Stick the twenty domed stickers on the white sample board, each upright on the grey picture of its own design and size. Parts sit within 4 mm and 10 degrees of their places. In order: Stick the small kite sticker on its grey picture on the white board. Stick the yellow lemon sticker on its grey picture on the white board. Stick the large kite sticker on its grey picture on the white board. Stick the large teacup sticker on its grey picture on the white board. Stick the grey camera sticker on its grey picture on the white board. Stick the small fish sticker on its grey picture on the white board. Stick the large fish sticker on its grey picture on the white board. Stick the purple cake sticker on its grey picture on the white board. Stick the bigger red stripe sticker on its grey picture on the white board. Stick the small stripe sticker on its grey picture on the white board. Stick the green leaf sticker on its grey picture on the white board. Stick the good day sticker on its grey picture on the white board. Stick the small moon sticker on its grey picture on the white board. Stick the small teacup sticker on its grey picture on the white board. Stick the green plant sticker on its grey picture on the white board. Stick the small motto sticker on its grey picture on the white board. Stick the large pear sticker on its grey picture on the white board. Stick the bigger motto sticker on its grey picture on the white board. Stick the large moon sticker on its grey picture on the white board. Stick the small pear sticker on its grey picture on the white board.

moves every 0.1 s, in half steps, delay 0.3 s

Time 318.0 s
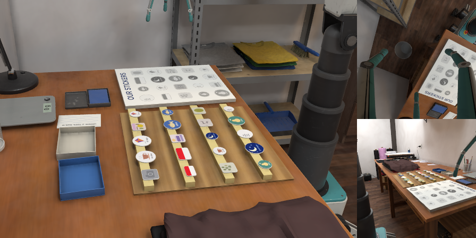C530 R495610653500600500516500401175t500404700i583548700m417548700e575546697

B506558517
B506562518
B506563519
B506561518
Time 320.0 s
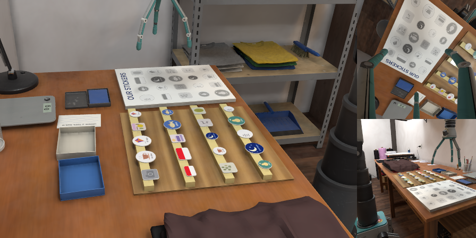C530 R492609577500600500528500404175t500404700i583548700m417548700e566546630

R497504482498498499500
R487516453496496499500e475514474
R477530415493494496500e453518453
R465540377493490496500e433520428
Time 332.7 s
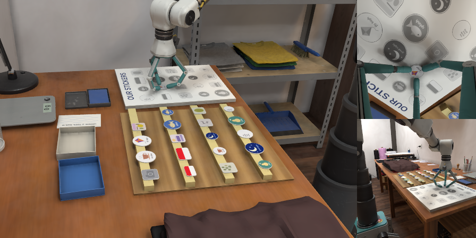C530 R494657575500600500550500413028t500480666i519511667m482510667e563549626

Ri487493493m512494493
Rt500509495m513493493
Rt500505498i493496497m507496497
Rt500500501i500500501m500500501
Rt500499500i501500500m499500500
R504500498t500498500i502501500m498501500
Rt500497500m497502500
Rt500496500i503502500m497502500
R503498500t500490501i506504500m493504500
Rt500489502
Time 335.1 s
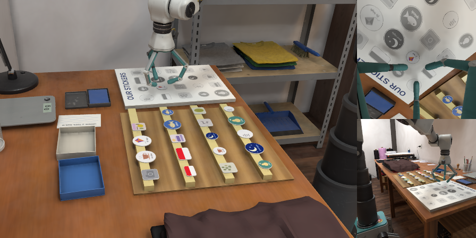C530 R492648566500600500550500413048t500470668i526515667m474515667e560548624

R480496378500502500500e450524416
R480496378e451520412
R480498381500502500500e454518409
R480496381
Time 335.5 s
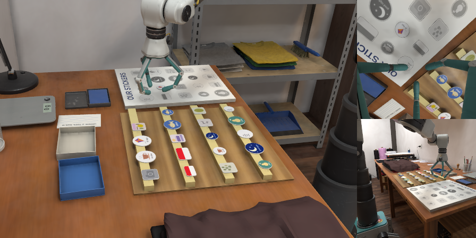C530 R488647546500600500549500413048t500470668i526515667m474515667e552553612

R480498381
R480500381500502503500
R481508390
R483516405
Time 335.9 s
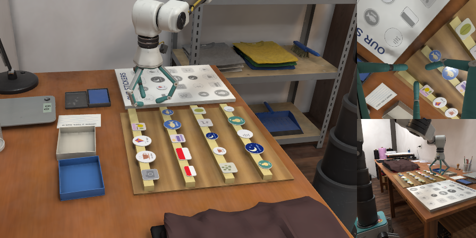C530 R485647526501600500548500412048t500470668i526515667m474515667e544557597

R488520430500502500500
R495522456
R498516477
R501510493
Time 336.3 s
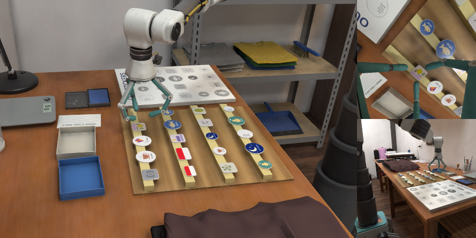C530 R481648509500600500547500412048t500470668i526515667m474515667e539560579

hold
R503500500
hold
hold
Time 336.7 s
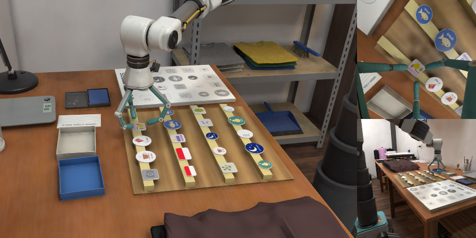C530 R480652503500600500546500411048t500470668i526515667m474515667e538561573

hold
R501506498
R501514498
R501518498
R501516498
hold
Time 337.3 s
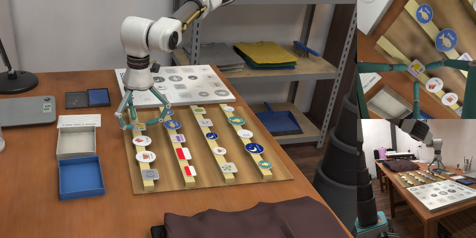C530 R480653503500600500546500411048t500470668i526515667m474515667e538562573

hold
hold
hold
hold
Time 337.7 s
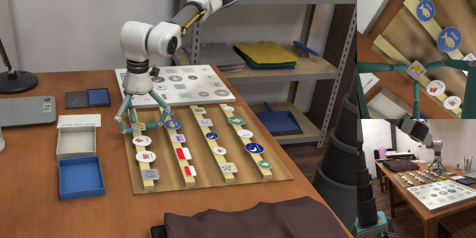C530 R480655503500600500546500411048t500470668i526515667m474515667e539563572

Rt500505500i496498500m504498500
hold
Rt500505500i496498500m504498500
Rt500501499i498499499m501499499
Rt500505497i493496497m505497497
Rt500509495i489493494m510494495
Rt500511495i487492494m511494495
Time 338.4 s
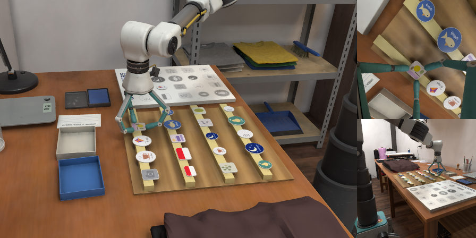C530 R480655504500600500546500411040t500474668i524514668m478513667e539563572

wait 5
R503496500
R503492500
R503484503
R504476508
R508468525
R511464543500498500500
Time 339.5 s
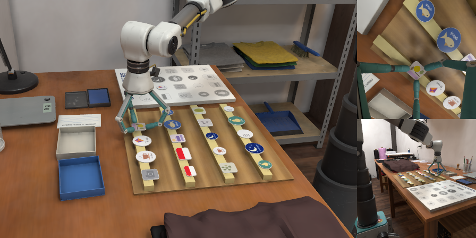C530 R480655503500600500547500411039t500475666i524514667m478513666e539563572

R516466571e508478577
R520472595
R524484617
R527490630500498500500
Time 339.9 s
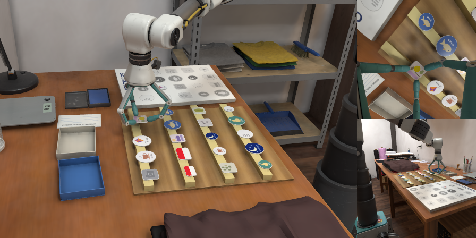C530 R481650508500600500547500412039t500475666i524514667m478513666e539561577

R530496638
R531496641
R531498641
R529496639
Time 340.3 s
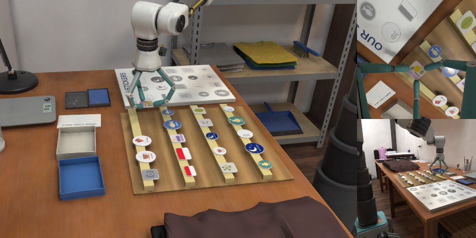C530 R485648528500600500548500412039t500475666i524514667m478513666e543558594

R529498639
R531496641501498498500e559454589
R532498639
R529496639
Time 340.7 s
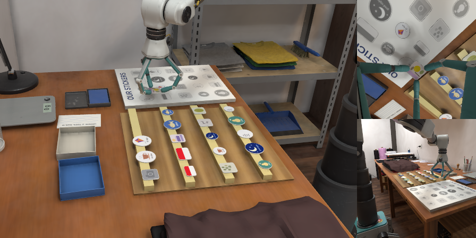C530 R489648552500600500548500412039t500475666i524514667m478513666e552553613

R529498639
R529496639
R532500639500498500500
R529504637
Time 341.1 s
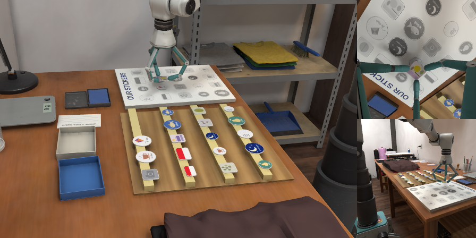C530 R494648576500600500549500413039t500475666i524514667m478513666e562546627

R528516623
R520526600
R516536568
R509536542
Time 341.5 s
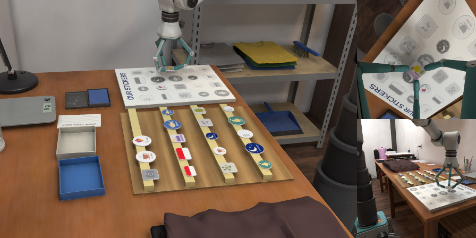C530 R498648597500600500549500413039t500475666i524514667m478513666e573538638

R507528519
R505518507502498501500
R503510500
R503506500
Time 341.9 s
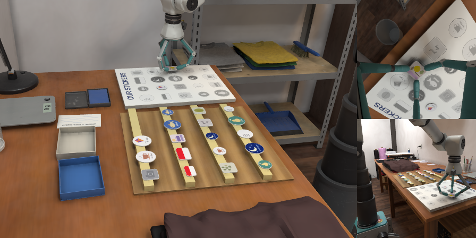C530 R501655612500600500550500413039t500475666i524514667m478513666e577537640

hold
hold
Rt500507497i490494495m509495496
Rt500502499i496498499m503498499
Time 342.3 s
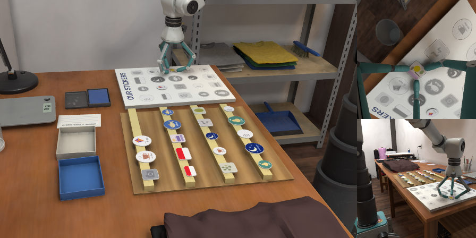C530 R501657613500600500550500414039t500475666i524514667m478513666e576538640

Rt500499500i501500500m499500500
Rt500498500i501501500m499501500
Rt500497500i502501500m498501500
Rt500497500i502501502m498501500
Ri501501500m498501500
Ri501501500
R503498497i502501500
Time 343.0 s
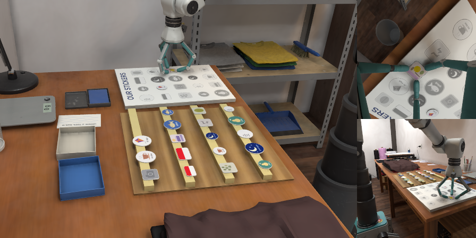C530 R501657613500600500550500414041t500473666i524515667m477513666e576538640

Ri501500500
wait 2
R503490497
R501480496
R500464487
R499454473500502500500t500499501m499501501
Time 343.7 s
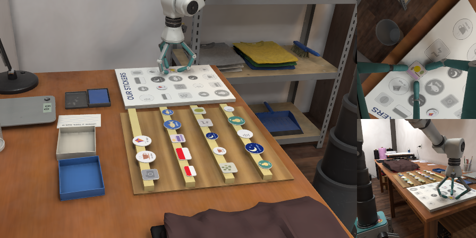C530 R501657613500600500550500414046t500471666i526515667m475514666e576538640

R497452445
R492456420
R488468390
R485480372e454528464
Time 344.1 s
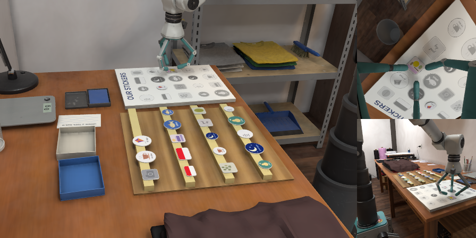C530 R501652610500600500550500413047t500470667i526515667m475515667e577536641

R484490364500502500500
R484494361
R484496361
R487498361
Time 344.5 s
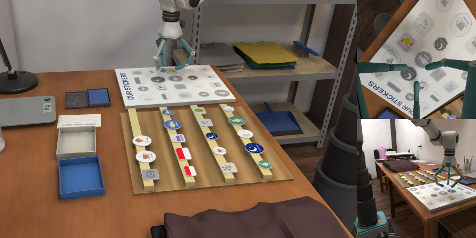C530 R498647592500600500550500413047t500470667i526515667m474515667e573539637

R484496361
R485498362
R485498362499502502500e444536421
R485498362
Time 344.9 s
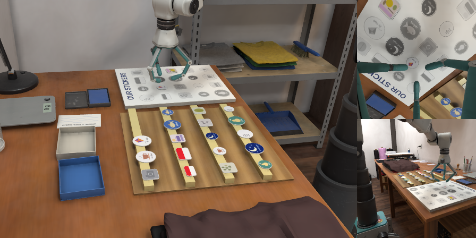C530 R495647569500600500549500413047t500470667i526515667m474515667e563546628

R484496361
R484496361500502500500
R484496361
R485498362
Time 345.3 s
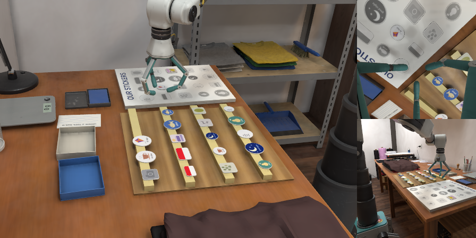C530 R492647545500600500548500412047t500470667i526515667m474515667e553553614

R485496362
R485496362
R485498362e466510379
R484502364e471506376
